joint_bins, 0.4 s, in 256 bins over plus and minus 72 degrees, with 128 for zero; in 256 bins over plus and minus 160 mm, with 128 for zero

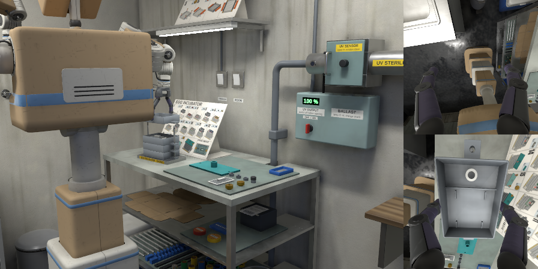R joints 113 3 109 105 68 9 -119, 365 -504 215, 14 2 -99, 23 -97 1, 103, tips 0 -61 146, 0 58 147. L joints 142 1 -129 82 -61 55 -103, 431 124 398, 1 0 -100, -1 -100 0, 126, tips 0 75 146, 0 -74 147. Torso joints 635. Base. Camera -1263 429 458, 80 -58 -18, -59 -81 -1

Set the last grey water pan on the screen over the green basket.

126 128 130 126 127 126 130 178 128 128 128 128 128 128 128 128 128 128 128 128 128 255 128 128 128 128 128 128 128 128 128 128
